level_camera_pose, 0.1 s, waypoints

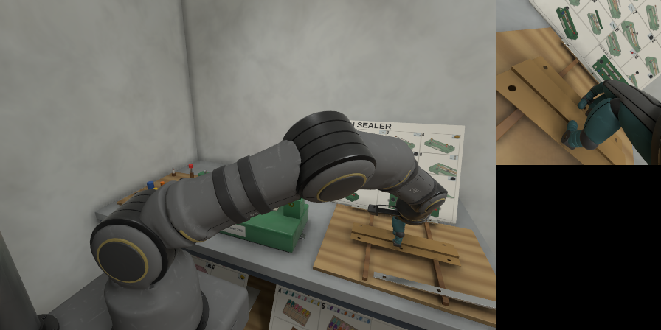R 366 413 537, 0 100 0, 47 0 88, 14, tips 14 20 91, 15 57 92, 6 37 58. Base. Camera 437, -1 34 94, 100 3 0
R592603384500600500547500588014t500500500i500500500m500500500 B500500500

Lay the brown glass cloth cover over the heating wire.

R592601384500600500548500588000t500503499i501496499m500500499 B500499500
